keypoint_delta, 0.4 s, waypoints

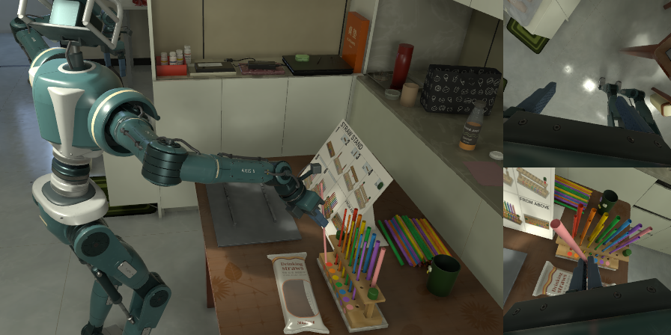R 223 772 1003, 64 76 8, 52 -36 -78, 5. L -518 671 1821, 0 100 0, 66 0 -75, 110. Base. Camera 1766, 2 52 85, 100 -4 0

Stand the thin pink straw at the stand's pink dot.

R569488388504494508487510507 L500500500 B500500500
